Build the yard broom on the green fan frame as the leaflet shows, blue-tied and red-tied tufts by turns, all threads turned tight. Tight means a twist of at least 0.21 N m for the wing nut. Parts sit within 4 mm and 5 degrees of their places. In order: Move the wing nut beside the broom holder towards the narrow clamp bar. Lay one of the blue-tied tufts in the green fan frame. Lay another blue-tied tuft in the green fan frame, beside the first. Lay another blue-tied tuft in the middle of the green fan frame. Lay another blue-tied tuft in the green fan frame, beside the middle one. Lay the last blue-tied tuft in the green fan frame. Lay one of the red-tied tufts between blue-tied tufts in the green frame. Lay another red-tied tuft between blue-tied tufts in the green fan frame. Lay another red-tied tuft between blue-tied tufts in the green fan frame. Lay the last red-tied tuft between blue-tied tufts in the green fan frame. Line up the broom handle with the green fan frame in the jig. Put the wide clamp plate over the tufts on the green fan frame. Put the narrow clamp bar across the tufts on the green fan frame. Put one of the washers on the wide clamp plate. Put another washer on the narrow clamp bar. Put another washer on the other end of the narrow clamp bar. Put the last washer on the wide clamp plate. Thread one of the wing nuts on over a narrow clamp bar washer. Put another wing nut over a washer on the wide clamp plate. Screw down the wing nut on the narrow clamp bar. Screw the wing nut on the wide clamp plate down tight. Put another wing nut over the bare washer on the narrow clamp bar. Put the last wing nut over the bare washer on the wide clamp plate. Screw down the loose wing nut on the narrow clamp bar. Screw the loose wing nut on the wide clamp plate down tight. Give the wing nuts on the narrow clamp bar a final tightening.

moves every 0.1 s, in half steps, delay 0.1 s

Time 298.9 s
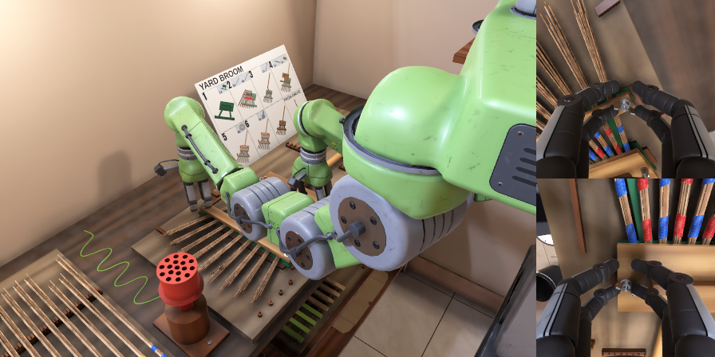C537 R528672450500600500420499560013t519485647i518515647m482515646r482485647e595631419 L456671456500600500467500594014t518515646i518485647m482483647r482520648e500625394

Lr500491498
R504498499500492500500r500503499 L499500496500500500500t500504500i500497500m500500499r500493497
R509494495500450500500 L500500494500490500500t500509500i500491500m500493499r500499497
R515490494500406500500 L500502492500482500500t500514500i500486500m500486499r500506497
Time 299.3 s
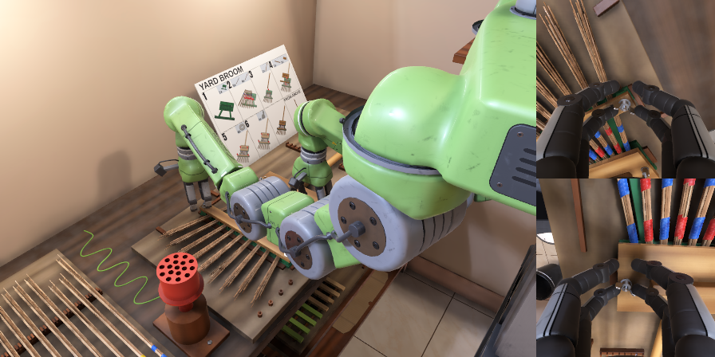C537 R528672450500600500412499547013t519485647i518515647m482515646r482486646e595632419 L456671456500600500465500594020t518518646i518482647m482482646r482520647e500625394

R519486494502384499500r500501500 L500500494m500485499r500508498
R520486496501380498500m500499501r500498501 Li500493500m500488500r500508499
R519488501499378498500m500502501e504500499 Lm500497500r500505501
R517488508499378498500e502496499 Lm500501501
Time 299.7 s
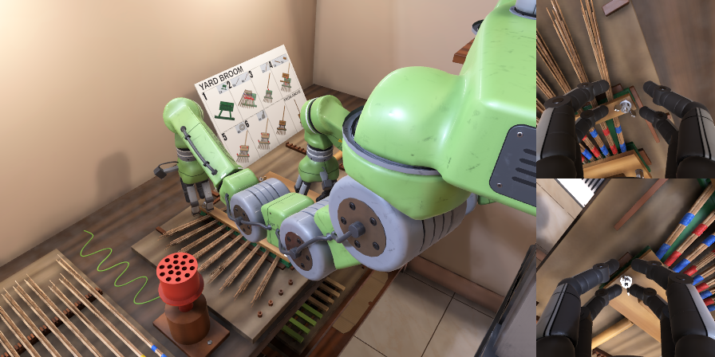C537 R532669450500600500407500463013t519485647i518515647m482512646r482486647e597633418 L456672455500600500460500592042t518529646i518471647m482468646r482528645e500625394

R515488510500378500500m500502501e500496500
R512490513500380500500e499496502 L501498498500498500500m500502500
R508492514502378499500e495496504 L503496497500492500500
R504496515502378499500e491496505 L503492495501486502500m500501500
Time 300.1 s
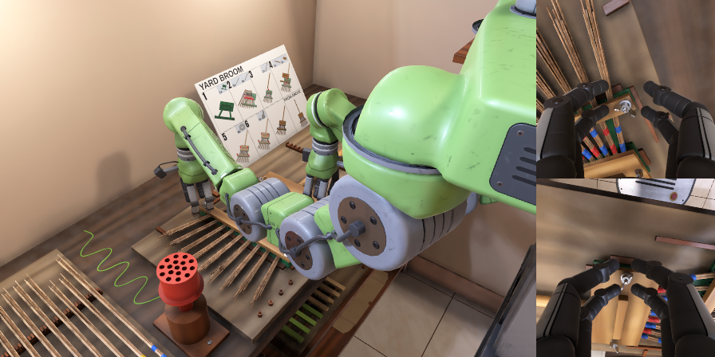C537 R534667453499600500471500404013t519485647i518515647m482515647r482486647e598633418 L456671455500600500457500591042t518529646i518471647m482471646r482529646e500625394

R503498516502378499500e490498507 L505486494500476500500
R498498515502378499500e488500508 L505480494500468500500
R494498514502378499500e484500509 L504478493500462500500
R489500514502378499500e482500509 L504480493500462500500
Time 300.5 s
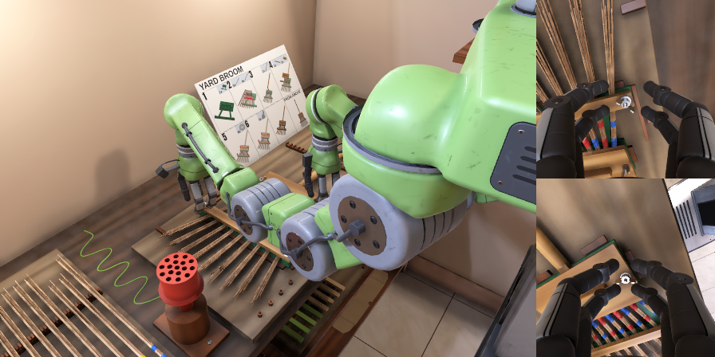C537 R534667456500600500557500418013t519485647i518515647m482515647r482486647e596632419 L456668454500600500439500579042t518529646i518471647m482471647r482529646e500625393

R486504510500378500500e480504510 L503488495500474500500
R487508506500388500500e484508509
R490504503502428499500e491506505
R496500499502472501500
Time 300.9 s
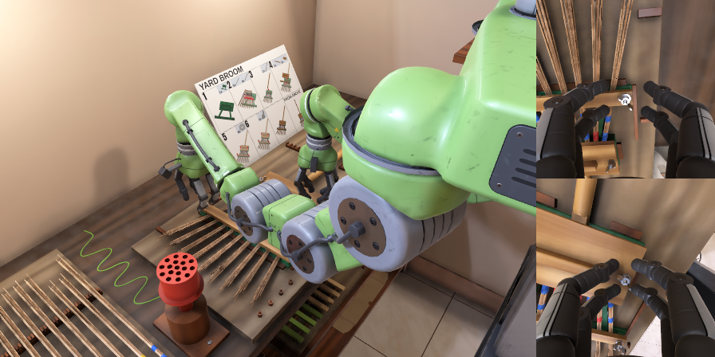C537 R531668458501600500598500479013t519485647i518515647m482515647r482486647e593633421 L456667454500600500430500571042t518529646i518471647m482471647r482529646e500625393

R501498498
hold
R501500498 Lt500498500i500503500m500503500r500498500
R501510498 Lt500492500i500509500m500509500r500492500
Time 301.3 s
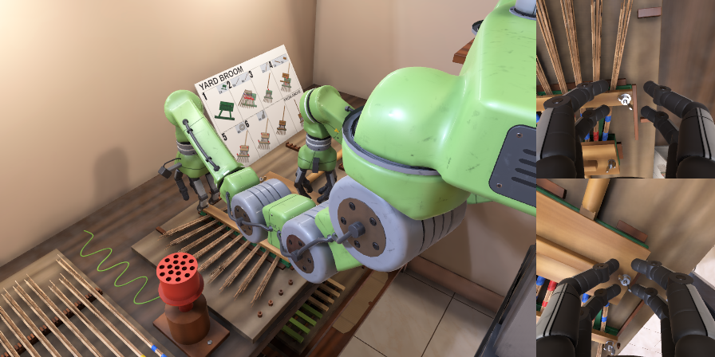C537 R531668458500600501598500481013t519485647i518515647m482515647r482486647e593633421 L457667454500600500430500572042t518529646i518471647m482471647r482529646e500625393

R501520498500508500500 Lt500488500i500512500m500512500r500489500
R509518495500550500500e513492494 Lt500488500i500511500m500511500r500489500e498500501
R514508492500596500500e519476488 Lt500495500i500506500m500505500r500496500e498502501
R518502489500616500500e519478488 Lt500497500i500504500m500504500r500496500e498502501
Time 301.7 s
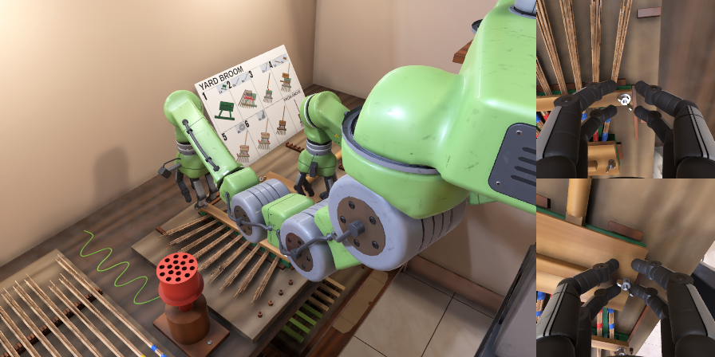C537 R533671458500600500585500448013t519485647i518515647m482515647r482485647e596632419 L456667454500600500430500572017t518516646i518483647m482483647r482518646e500625394

R514502485501618502500e516494491 Lt500498499i500505498m500505498r500497499
R510502483500616500500e512502492 Lt500493498i500510496m500510496r500491497
R508500483500614500500m500500499e507504496 L501500498500496500500t500501500i500501500m500501500r500501500
R504500486500590500500r500501499 L505504494500474500500t500498499i500504499m500503499r500497499
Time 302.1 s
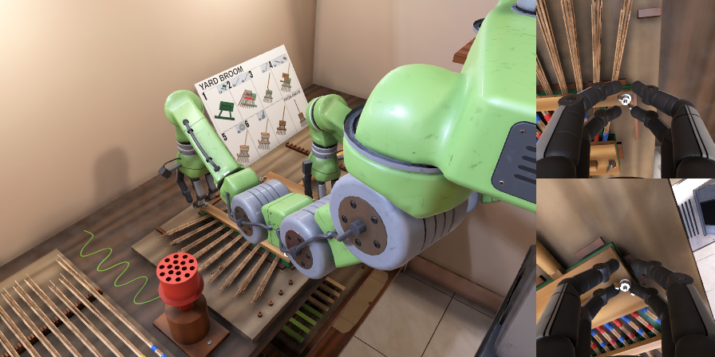C537 R535672454500600501517501401013t519485647i518515647m482516647r482484647e599632417 L456667454500600500430500571006t518512645i518490644m482490644r482513645e500626394

R501500489500560500500m500499499 L508508493500454500500t500503501i500495502m500495502r500502502
R502500493498532501500r500502499e498500501 L507516494500464500500t500501501e502508499
Rm500497499 L501522498500494500500e501506498
L495516504500548500500e494496502
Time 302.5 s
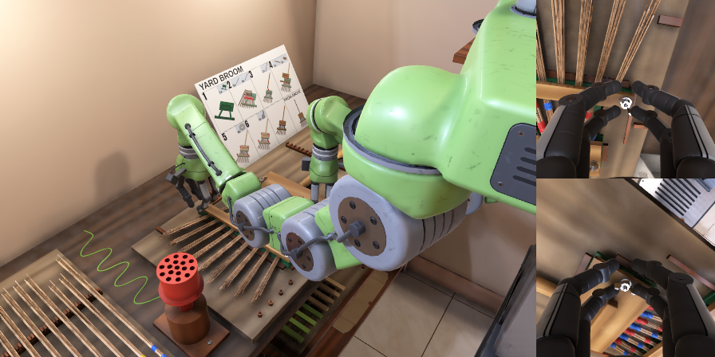C537 R535672453499600500489500401013t519485647i518515647m482518647r482483647e599632417 L457670453500600500417500555013t518515646i518486646m482485646r482515646e501628393

Rm500496499r500503500 L492508507500590500500e492488507
Rm500495499r500504500 L492500509500584500500e492486507
Rr500504499 L497502505500556500500e495490506
Rm500494499 L499500502502532501500
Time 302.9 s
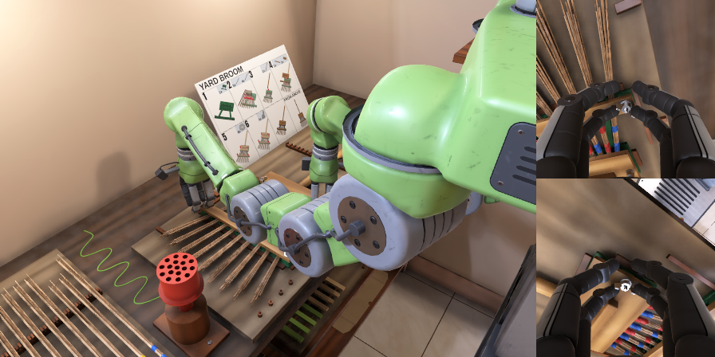C537 R535672453500600500489500401013t519485647i518515647m482518647r482484647e600632417 L456671455500600500454501589014t518515647i518485646m482484646r482515647e500626394

L500500500502520501500m500502500
Rm500493498r500504499 L500500500500512500500
Rm500493498 L502500499m500505499
Rm500493498 Lm500507499r500497499
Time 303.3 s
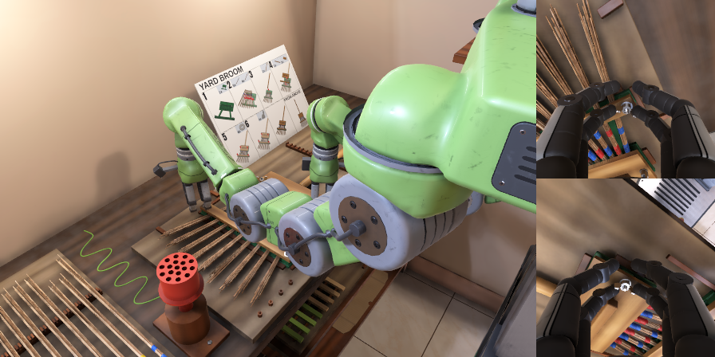C537 R535672453500600500489500401013t519485647i518515647m482517647r482483647e599631417 L455671455500600500465500594014t518515647i518485646m482480648r482517647e499625394

Rm500492498r500505499
R500500500500498500500t500498499i500502499m500494497r500503498 L502500501500506500500m500508498r500496499
R501500504500474500500t500492500i500508500m500500498r500497499 L502500508500538500500m500509498
R502496508500452500500t500487500i500513500m500508498r500490498 L504500513500570500500m500510497r500495499
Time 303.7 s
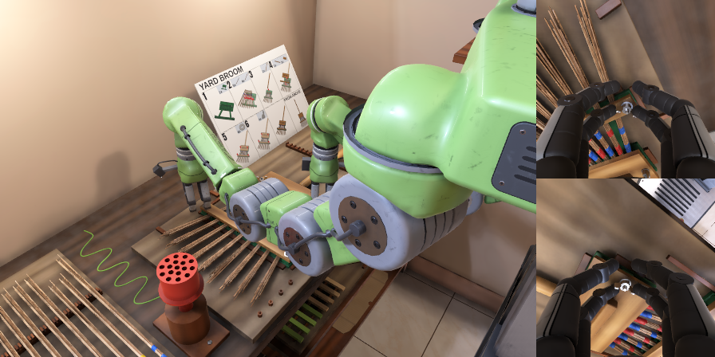C537 R535672453500600500493500400015t519484647i518515646m482517647r482483647e599631417 L455671455500600500470500595014t518515647i518485646m482481648r482517647e499625394

R500490508500450500500t500487500i500514500m500513498r500485499 L506500515500570500500
R502482508502460499500m500514499r500488500 L512500511502552499500m500511496r500494498
R505470509502478499500i500505500m500509501r500493501 L514500506502528499500m500509497
R508462514m500504502 Lm500499500
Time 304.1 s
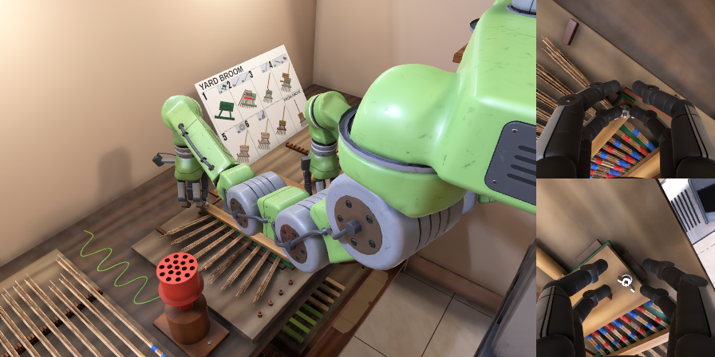C537 R534668456500600501526500403043t519470647i518530646m482530645r482470646e598631418 L454672458499600500513500599014t518515647i518485646m482491645r482514646e499623396

R515464544500504500500 L516498497m500495501
R519470574500512500500 Lm500494502
R523476600500518500500 Lr500498499
R524478612501522502500 Lr500498499
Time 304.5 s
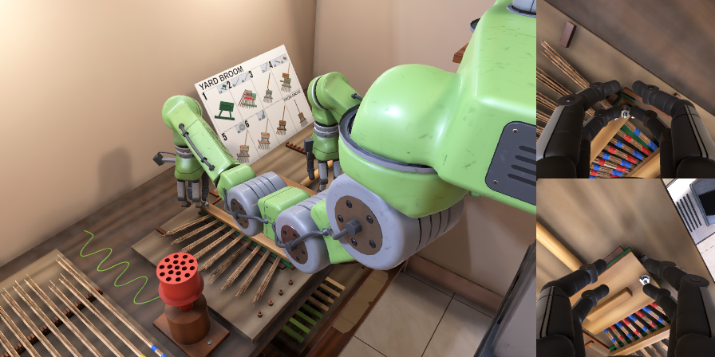C537 R537662467500600500521500402044t519470647i518530647m482531647r482469646e595627421 L454671458499600501514500599014t518515647i518485646m482487646r482514646e499623396

R526478617501524502500
R526478617502524501500 Lr500498500
R526478617504524499500
R527478615504522499500e469488580 Lr500499500
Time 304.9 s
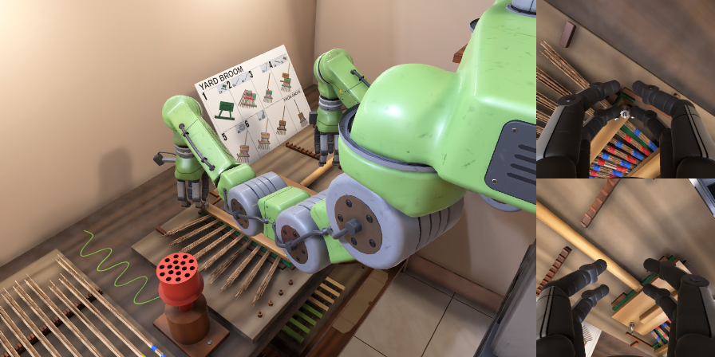C537 R543658495500600499502499400044t519470647i518530647m482531647r482469646e587621436 L454671458499600501514500599014t518515647i518485646m482486647r482514647e499623396

R524480603502520501500
R519482588502516501500
R515484566504512501500e487478548 Le501500502
R513488544504508501500
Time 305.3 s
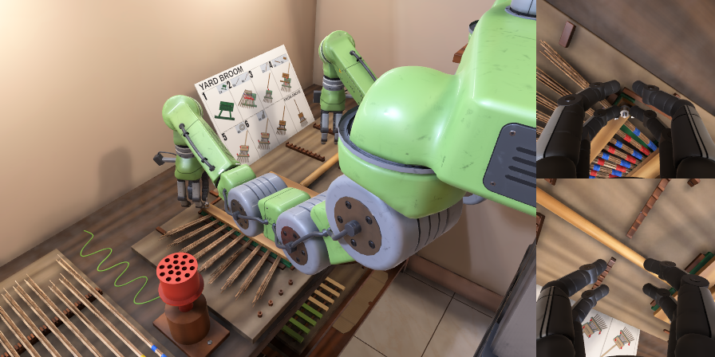C537 R547655514500600499490499400044t519470647i518530647m482531647r482469646e583617450 L454671458499600501514500599014t518515647i518485646m482486647r482514647e499623396

R508492521
Lr500500499
hold
hold
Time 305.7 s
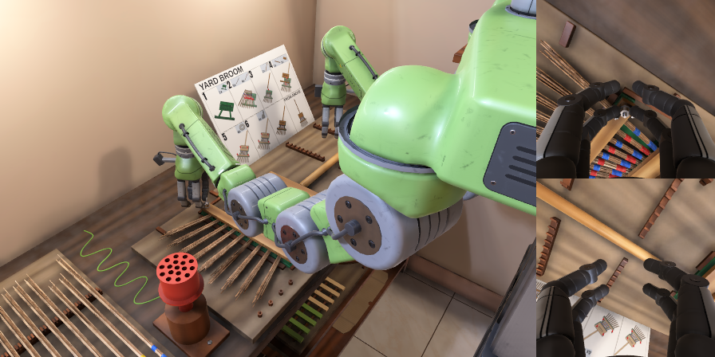C537 R548654517500600500489500401044t519470647i518530647m482531647r482469646e583616452 L454671458499600501514500599014t518515647i518485646m482486647r482514646e499623396

hold
Lr500500501
R506498498 Lr500500501
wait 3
L517500495499492498500t500505500i500494500m500494500r500506499
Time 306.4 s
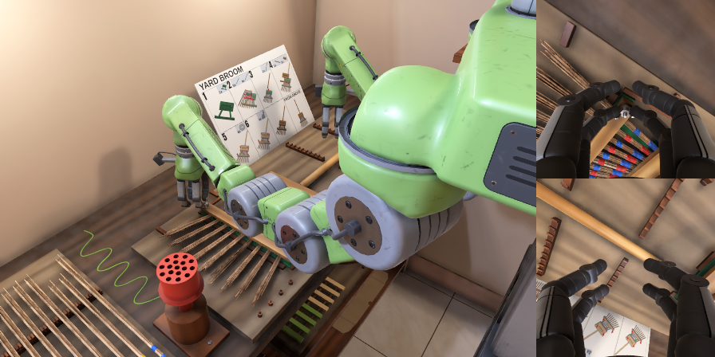C537 R548654517500600500489500401044t519470647i518530647m482531647r482469646e583616452 L454671458499600501514500599014t518515647i518485646m482486647r482515647e499623396

L519500492499484498500t500511500i500489500m500488500r500514499
L519500494499488498500t500513500i500487500m500486500r500519499
Li500490500r500520499
Lr500519500
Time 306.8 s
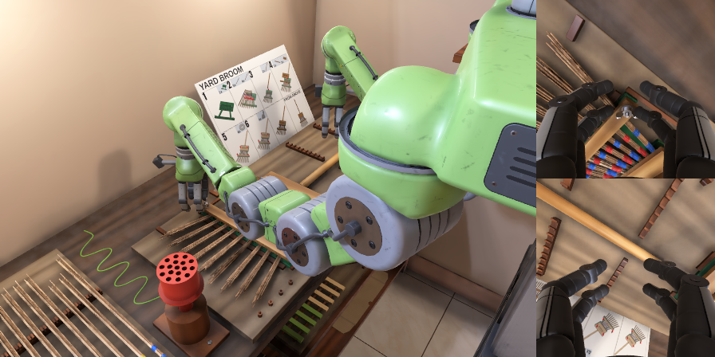C537 R548654516500600501489501401044t519470647i518530647m482531647r482469646e583616452 L454672456499600500505500600038t518528647i518474646m482473647r482522644e500624395

L516496506501500498500r500519501
R504500499 L504496501r500501501
Lr500494501
L498498494500494500500r500491501
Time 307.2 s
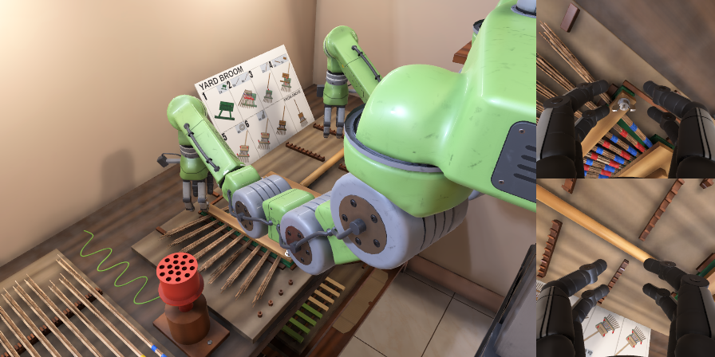C537 R549654517500600500489500401044t519470647i518530647m482531647r482469646e583617452 L457671458500600500506500600042t518529647i518471646m482471647r482535646e500624395

L498492492500486500500
L500486492500476500500
L502480493500468500500
L502478491500462500500
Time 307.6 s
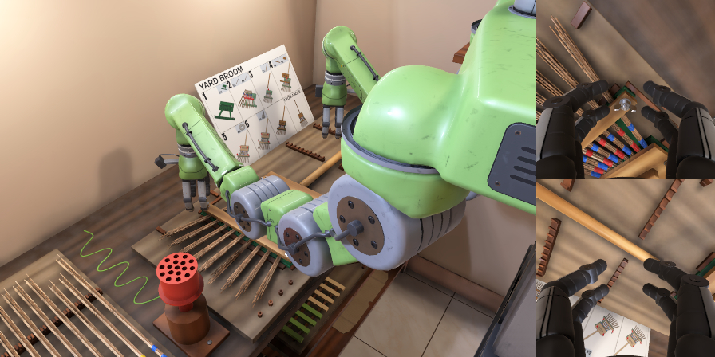C537 R548654517500600500489500401044t519470647i518530647m482531647r482469646e583617452 L456669457500600500489500599042t518529647i518471646m482471647r482529646e500624395

L504478491500462500500
L502486493499474498500
hold
hold
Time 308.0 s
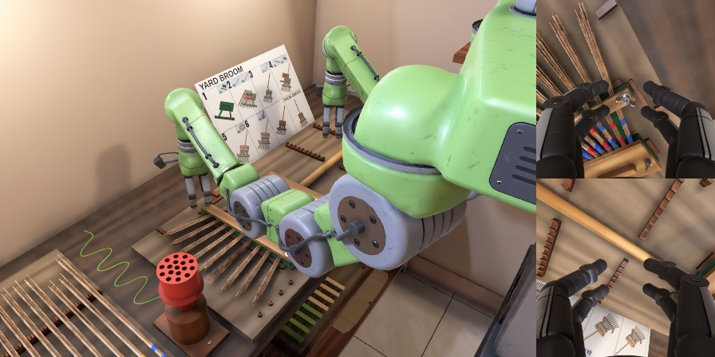C537 R548654517500600500489500401044t519470647i518530647m482531647r482469646e583617452 L456666456500600500471500596042t518529647i518471646m482471647r482529646e499624395

hold
Lt500497500i500503500m500503500r500498500
Lt500491500i500508500m500509500r500492500
Lt500488500i500512500m500512500r500489500
Lt500489500i500511500m500512500r500489500
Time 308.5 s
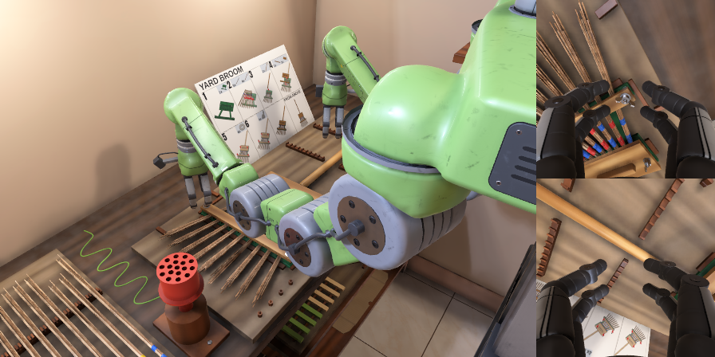C537 R548654517500600500489500401044t519470647i518530647m482531647r482469646e583617452 L456666456500600500471500596036t518526647i518474646m482473647r482527646e499624395

Lt500495500i500505500m500505500r500495500
Lt500497500i500504500m500504500r500495500
Lt500496498i500505498m500506498r500495498
Lt500499500i500502500m500502500r500498500
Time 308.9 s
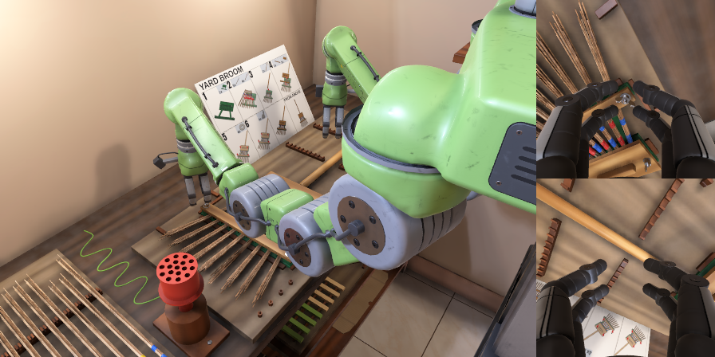C537 R548654517500600500489500401044t519470647i518530647m482531647r482469646e583617452 L456667456500600500471500596016t518515647i518484647m482484647r482517646e499624395

Lr500499500
hold
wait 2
L501498496501494502500
L504498491501464502500
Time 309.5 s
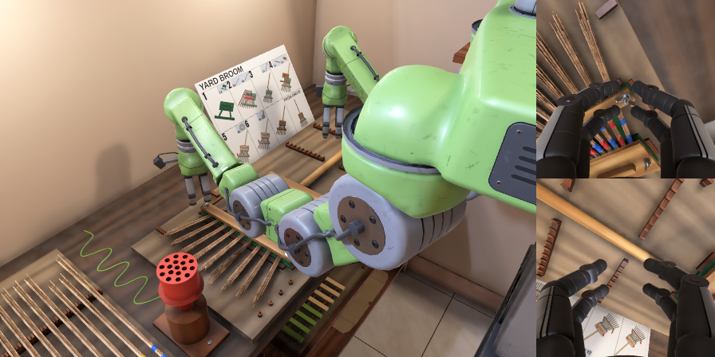C537 R548654517500600500489500401044t519470647i518530647m482531647r482469646e583617452 L456666456500600500470500596014t518515647i518485647m482486647r482515646e499624395

L506500486502430499500
L508504485502412499500
L509510487500416500500
L506516492499448498500
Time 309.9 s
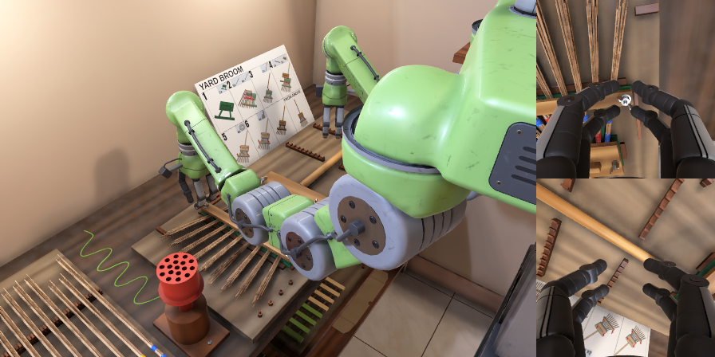C537 R548654517500600500489500401044t519470647i518530647m482531647r482469646e583617452 L458668454500600501423499564014t518515647i518485647m482486647r482515646e501628393

L503522497499488498500
L495516504500546500500
L492508507501590502500
L492500507501584502500
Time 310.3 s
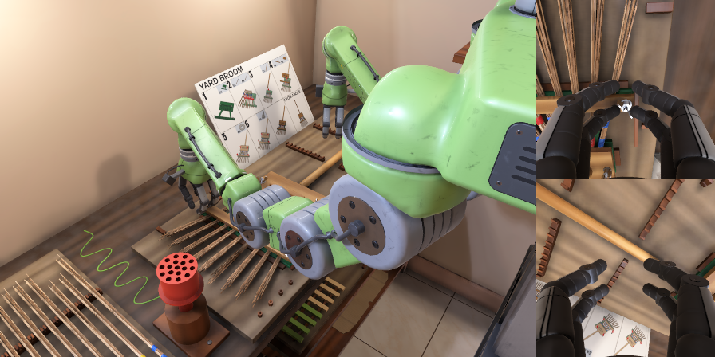C537 R548654517500600500489500401044t519470647i518530647m482531647r482469646e583617452 L457671455500600500441500581014t518515647i518485647m482486647r482515646e500627393

L497500503500556500500
L501500502500534500500r500499500
L500500500500522500500r500498500
Lr500497500
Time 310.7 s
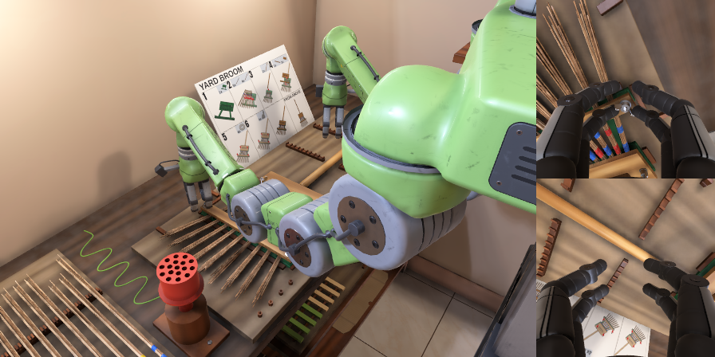C537 R548654517500600500489500401044t519470647i518530647m482531647r482469646e583617452 L456671456500600500468500595014t518515647i518485647m482484647r482517647e500626394

Lm500502499
Lr500496500
Lr500496499
L503500495500500500500t500503500i500497500m500500499r500498499
L504500493500478500500m500499499r500499499
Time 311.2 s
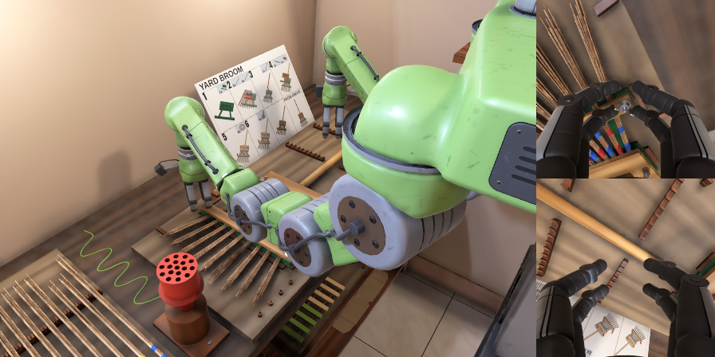C537 R548654517500600500489500401044t519470647i518530647m482531647r482469646e583617452 L456671456500600500467500594015t518515647i518485647m482484647r482517647e500626394

L505496490500454500500
L507490490500450500500
L506482492500460500500m500499500r500500499
L506470492500478500500
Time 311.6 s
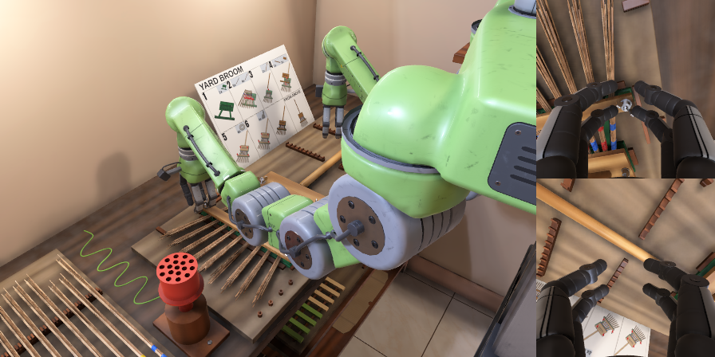C537 R548654517500600500489500401044t519470647i518530647m482531647r482469646e583617452 L457670454500600500439500579020t518518647i518482647m482483646r482516646e501627393

L511462488500492500500r500501500
L535470471500490500500r500502501
L561482451500482500500
L578492433500472500500
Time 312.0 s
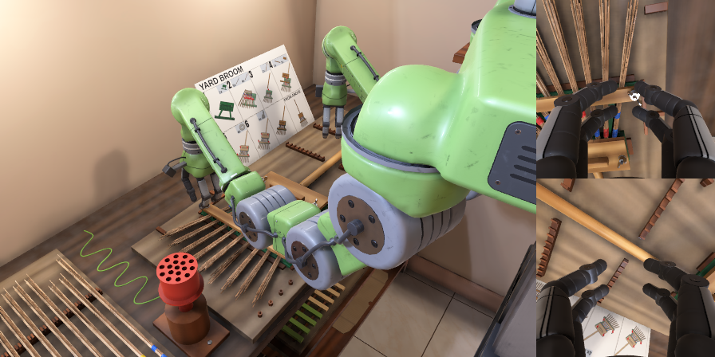C537 R548654517500600500489500401044t519470647i518530647m482531647r482469646e583616452 L464664449500600501431499573020t518518647i518482647m482482646r482518646e505629389

L591496426499466498500
L596498422498462499500
L595500424497460497500
L593502427497460497500
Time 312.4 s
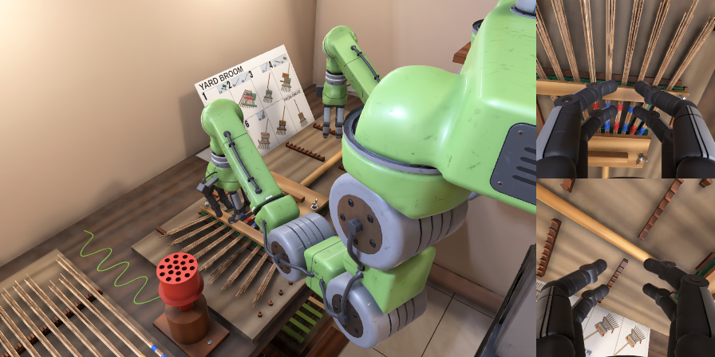C537 R549654517500600500489500401044t519470647i518530647m482531647r482469646e583616452 L483663433499600502414498551020t518518647i518482647m482482646r482518647e520630371

L593502425497460497500
L593502425497460497500
L591502428497462497500
L583502434498468499500
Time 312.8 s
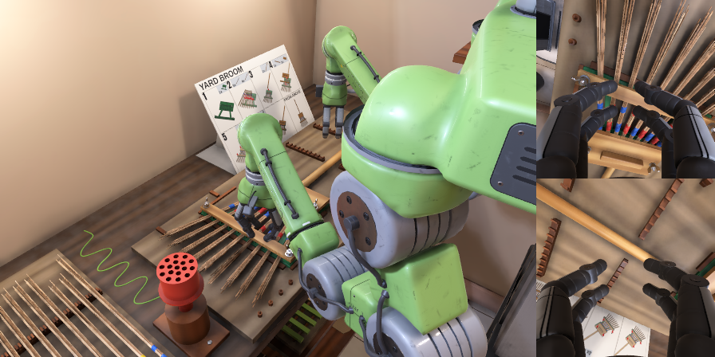C537 R548654517500600500489500401044t519470647i518530647m482531647r482469646e583616452 L502663417499600501403499525020t518518647i518482647m482482646r482518647e533630352

L569506442498476499500
L544518464
L522528483497496497500
L507520494
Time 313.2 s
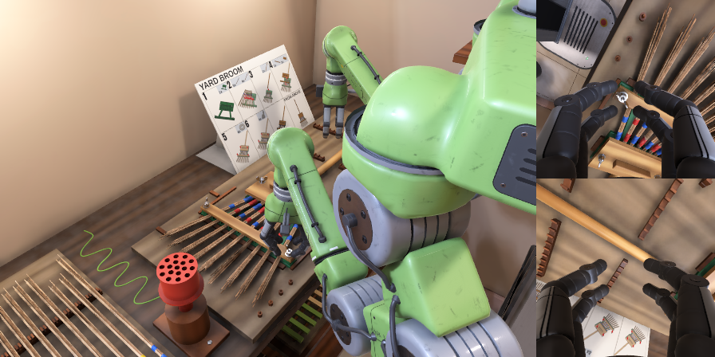C537 R548654516500600500489500401044t519470647i518530647m482531647r482469646e583616452 L512666409499600501401499514020t518518647i518482647m482482646r482518647e538631342

L501508496
hold
hold
Lt500497500i500503500m500502500r500497500
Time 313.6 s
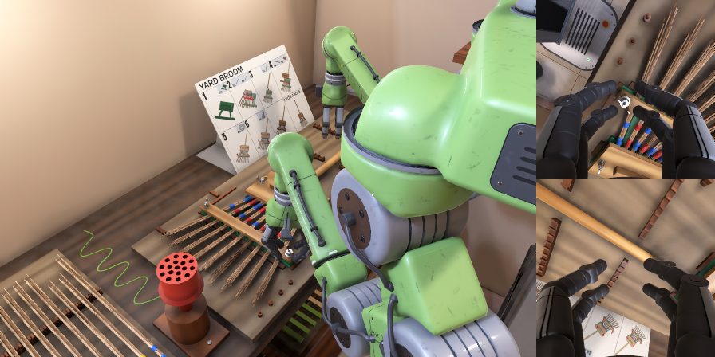C537 R548654517500600500489500401044t519470647i518530647m482531647r482469646e583617452 L512667409500600500401500514020t518518647i518482647m482482646r482518647e538633342

Lt500497499i500504499m500503499r500496499
Lt500491497i500512496m500511497r500488496
Lt500499500i500501500m500501500r500498500
L502500499t500495499i500507498m500506498r500493498
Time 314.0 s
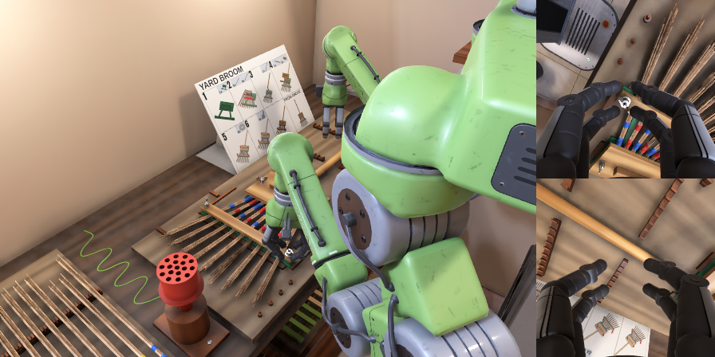C537 R548654517500600500489500401044t519470647i518530647m482531647r482469646e583617452 L512667409500600500401500514006t518511645i518490644m482489645r482510645e538633342

L502512499t500504502i500495502m500496502r500505502
L502522499500508500500e501512498
L494520502502550499500e501502498
L488510503502590499500t500501500i500498501
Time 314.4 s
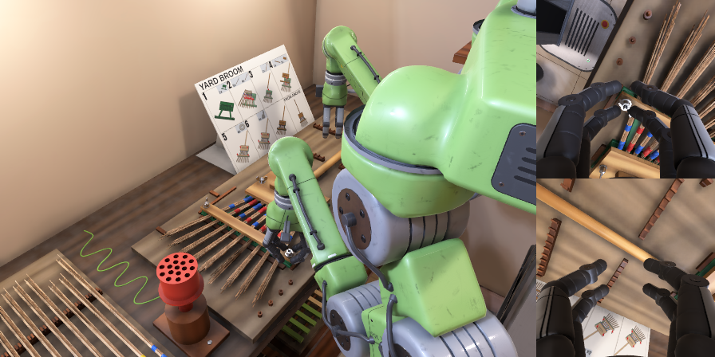C537 R548654517500600500489500401044t519470647i518530647m482531647r482469646e583616452 L512671409500600500404500528013t518515647i518486646m482485646r482514646e538634342

L488502503501586502500
L494502502501560502500
L498502501500530500500m500501500
Lr500498500
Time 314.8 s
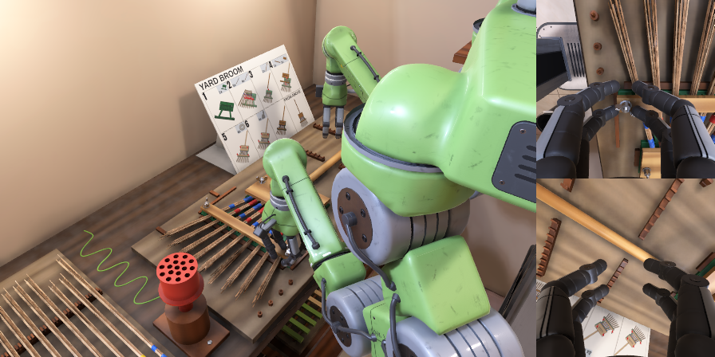C537 R548654517500600500489500401044t519470647i518530647m482531647r482469646e583616452 L510671410500600500427500568014t518515646i518485647m482484647r482516647e538631342

L501502498500502500500
Lm500502500
L501500498500496500500t500503500i500497500m500499500r500501500
L505500496500474500500t500509500i500491500m500492500r500508500
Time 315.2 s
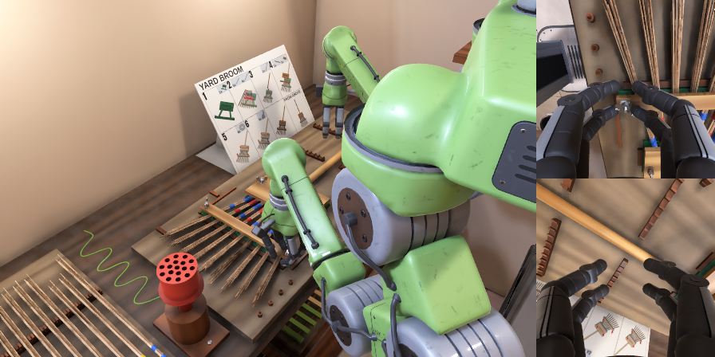C537 R548654517500600500489500401044t519470647i518530647m482531647r482469646e583616452 L510671410500600500426500568015t518515646i518485647m482484647r482516647e538631342

L508498493500452500500t500514500i500486500m500485499r500515499
L508490493500448500500t500513500i500487500m500482499r500518499
L507482496500458500500t500508500m500490500r500511500
L501470498500478500500m500497500r500503500
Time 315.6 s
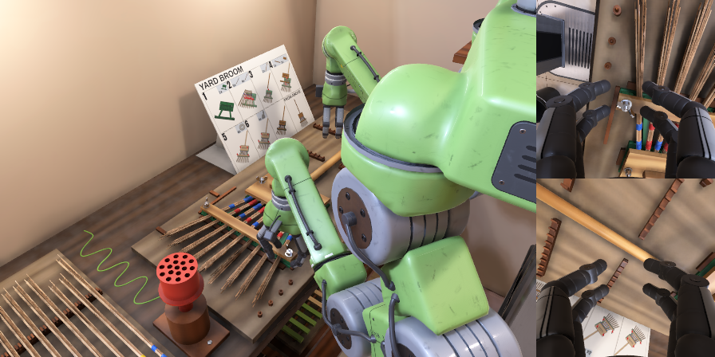C537 R548654517500600500489500401044t519470647i518530647m482531647r482469646e583616452 L511670410500600500408500540043t518530647i518471647m482468646r482532646e538632342

L489462499
L456464500500502500500e488480522
L423472502500506500500m500501500
L399480502500508500500
